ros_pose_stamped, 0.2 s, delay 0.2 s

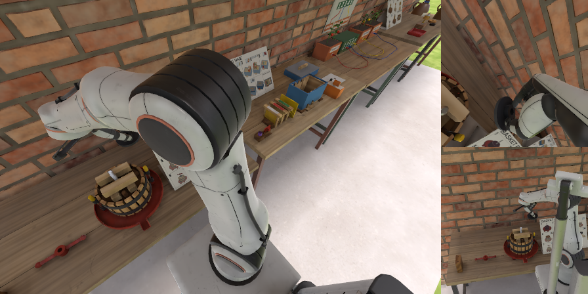R 628 93 332, 5 -48 -88, 100 4 3, 16, tips 22 40 176, 22 92 178, 10 64 89, -14 61 79, -31 60 72. Base. Camera 2 110 862, 50 -39 -77, -62 -79 0
pose: {position: {x: 0.6283, y: 0.0927, z: 0.3316}, orientation: {x: 0.674, y: 0.696, z: -0.160, w: 0.189}}
gripper: {position: 0.0164}
thumb: {thumb_x: 0.0219, thumb_y: 0.0402, thumb_z: 0.1761}
index: {index_x: 0.0224, index_y: 0.0922, index_z: 0.1775}
middle: {middle_x: 0.0096, middle_y: 0.0636, middle_z: 0.0889}
ring: {ring_x: -0.0142, ring_y: 0.0609, ring_z: 0.0791}
little: {little_x: -0.0313, little_y: 0.0599, little_z: 0.0719}
base: {forward: 0.0000, left: 0.0000, turn_left: 0.000}

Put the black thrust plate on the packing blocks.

pose: {position: {x: 0.5729, y: 0.1757, z: 0.3297}, orientation: {x: 0.621, y: 0.745, z: -0.150, w: 0.193}}
gripper: {position: 0.0013}
thumb: {thumb_x: 0.0237, thumb_y: 0.0674, thumb_z: 0.1672}
index: {index_x: 0.0256, index_y: 0.0650, index_z: 0.1678}
middle: {middle_x: 0.0096, middle_y: 0.0636, middle_z: 0.0888}
ring: {ring_x: -0.0144, ring_y: 0.0613, ring_z: 0.0786}
little: {little_x: -0.0305, little_y: 0.0595, little_z: 0.0724}
base: {forward: 0.0000, left: 0.0002, turn_left: 0.000}
